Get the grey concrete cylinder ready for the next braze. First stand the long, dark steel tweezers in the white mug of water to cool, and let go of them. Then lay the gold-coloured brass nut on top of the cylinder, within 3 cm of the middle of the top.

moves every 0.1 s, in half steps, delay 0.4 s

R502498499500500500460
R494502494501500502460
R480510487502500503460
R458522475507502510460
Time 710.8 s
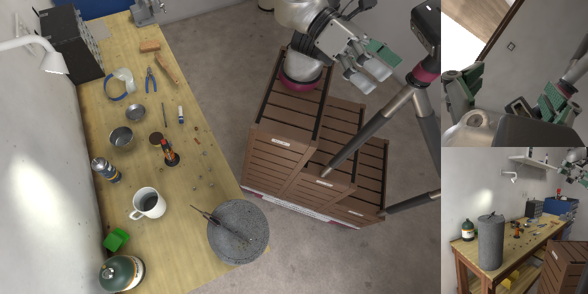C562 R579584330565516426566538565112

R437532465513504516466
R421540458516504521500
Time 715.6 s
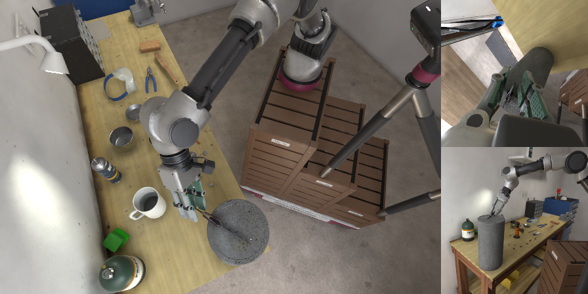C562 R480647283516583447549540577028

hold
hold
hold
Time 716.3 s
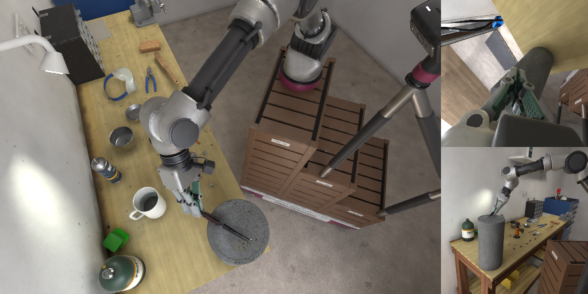C562 R480647283516583447549540577002

R507446529
R506462520
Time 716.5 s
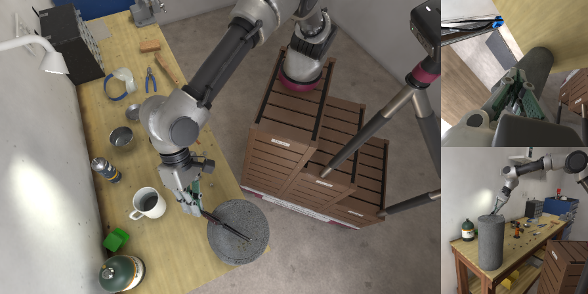C562 R480645283516583447549540577002

R505480508
hold
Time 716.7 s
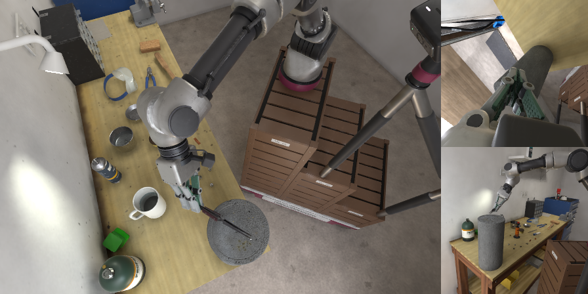C562 R480638286516583446549540577002

hold
hold
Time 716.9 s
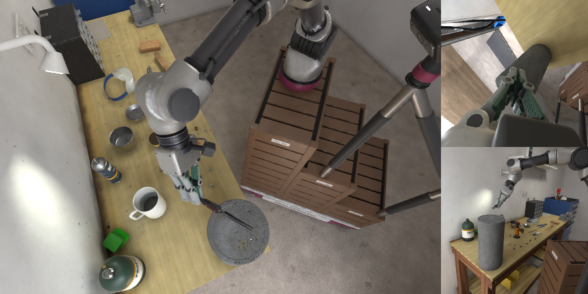C562 R480634288516583446549540577002

R496484500500498504500
R487472501499494510500
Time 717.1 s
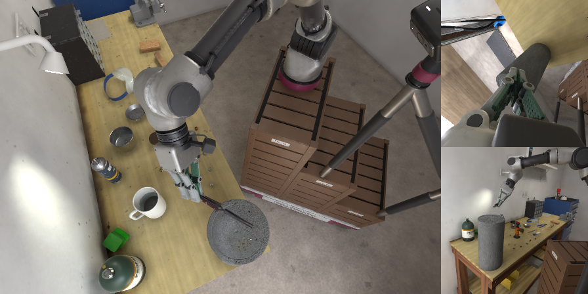C562 R481633289516583447549540577002

R479466501501486516500
R471466500502482522500
R465466497503478527500
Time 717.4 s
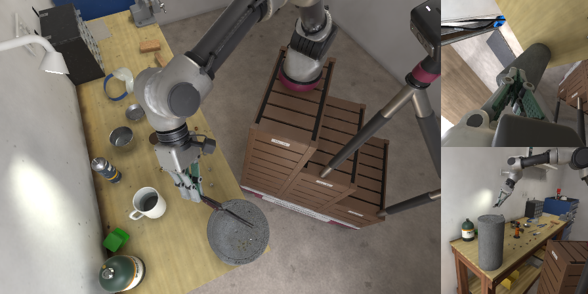C562 R480633289516583447549540578002

R460468497501478531500
R455474496501476531500
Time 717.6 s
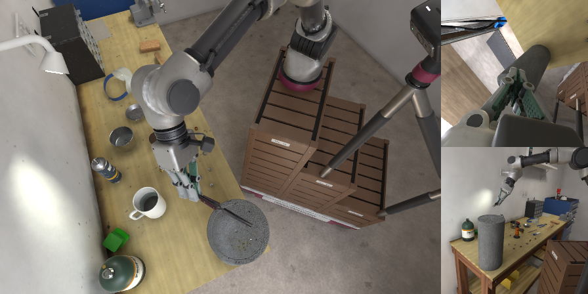C562 R479631289515583447546542578002

R452480495503476531500
R450486497503478531500
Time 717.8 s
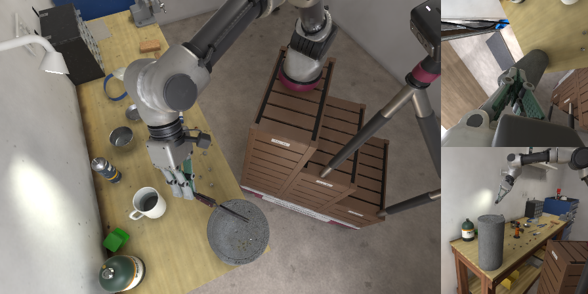C562 R475627288511585449535545582002

R450490497501478531500
R448494498501476531500
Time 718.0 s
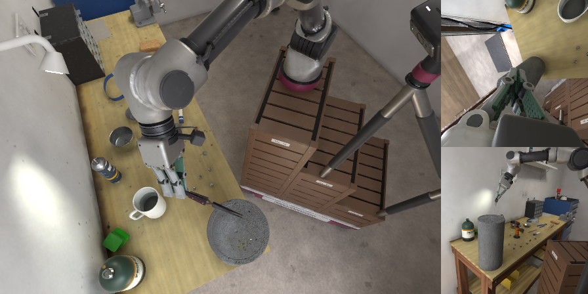C562 R470624288506586450522548585002

R447498496502476532500
R449502495502478532500
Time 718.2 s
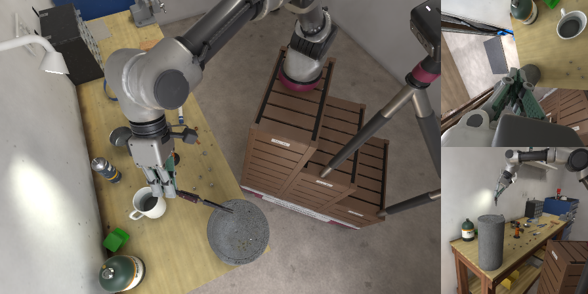C562 R466622287502587451512548587002

R450504497501478531500
R448508498502476529500
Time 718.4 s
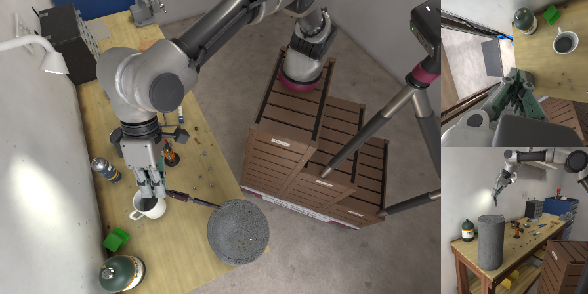C562 R460622287497588452499548588002

R450512497503476531500
R453516497502476532500
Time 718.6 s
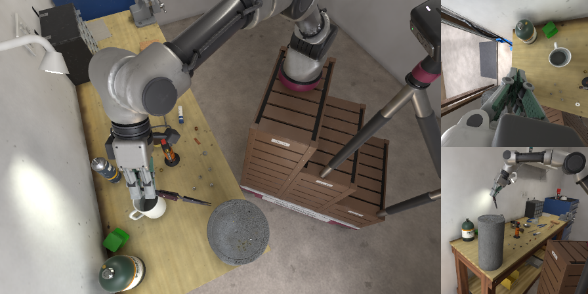C562 R454622286491587452486547587002

R456518498501478531500
R457522499501478531500
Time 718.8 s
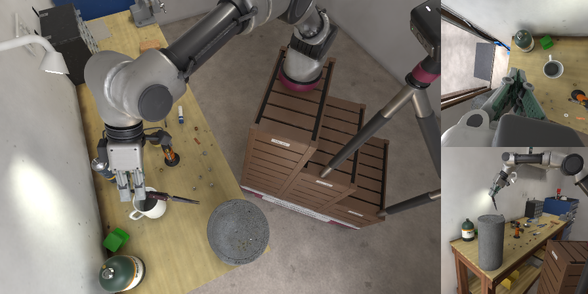C562 R447623286485586451470543585002

R457526499502476532500
R461530502502476532500
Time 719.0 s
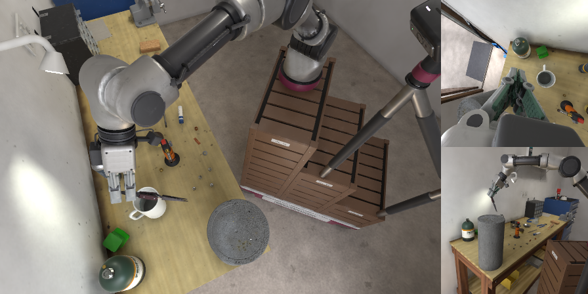C562 R443624285481585451461539583002

R465534501501478531500
R471538502502478529500
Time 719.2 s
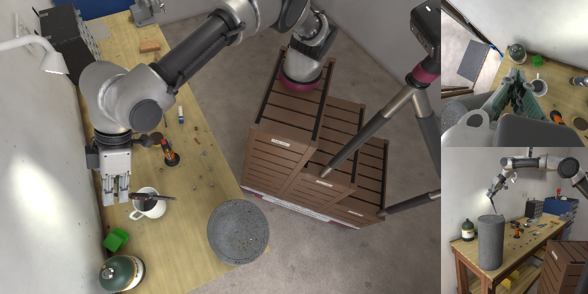C562 R436627285475583449447532579002

R474542505502476529500
R480548506501478528500
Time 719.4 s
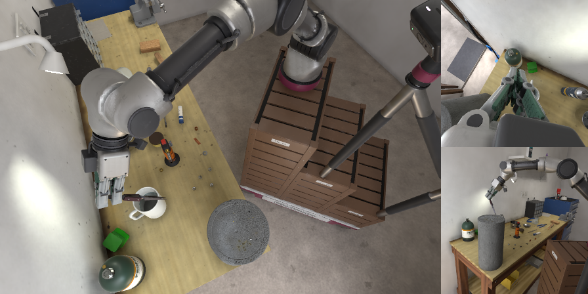C562 R433630285471581448439527575002

R487552509502482525500
R495546508501488516500
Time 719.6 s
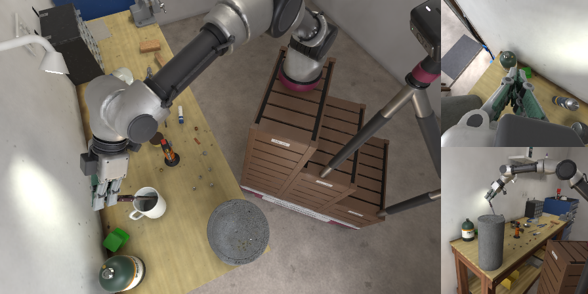C562 R428635285466577445429517568002

R501534509500494507500
R503518505499498503500
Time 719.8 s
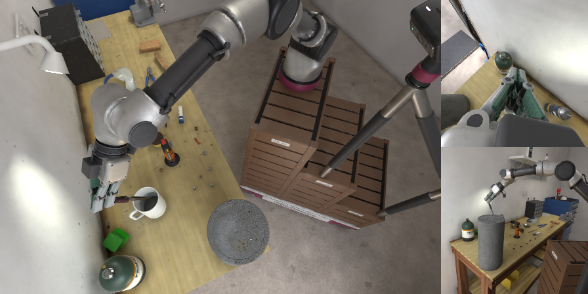C562 R425640285464573443421508561002

R504504502
hold
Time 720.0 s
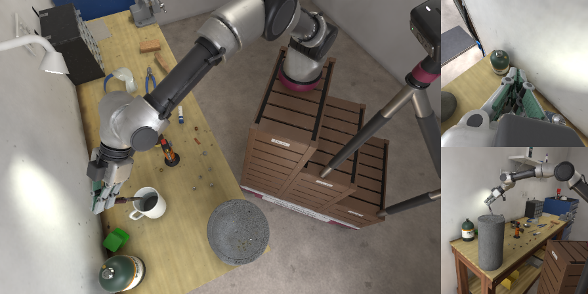C562 R423645285462571441418503557002

hold
R505514504
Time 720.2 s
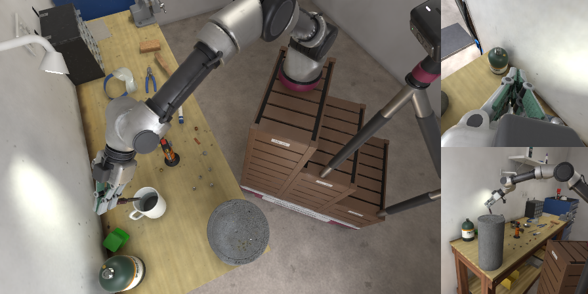C562 R423649286461570440416500555002

R507534507
R510560512
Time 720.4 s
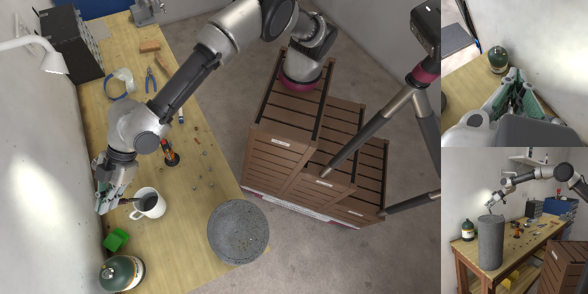C562 R423650286461570440416500555002

R513576516
R514588517
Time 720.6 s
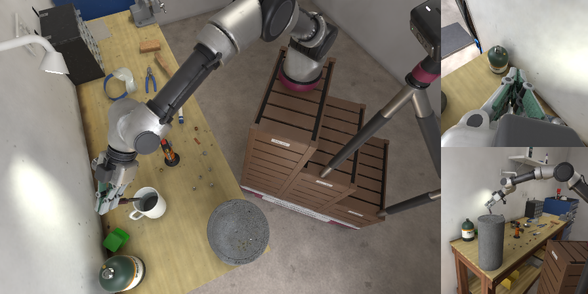C562 R423651286461570440416500555002

R512586518
R511574517502500499500
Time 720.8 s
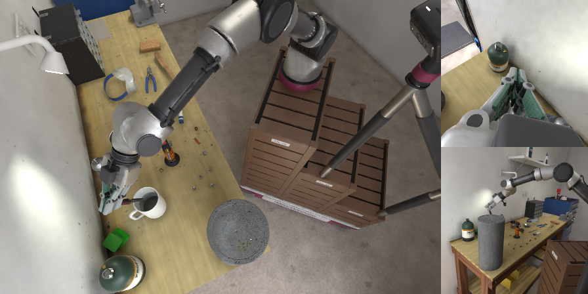C562 R424657287461570440416500555002

R510556512
R508538509
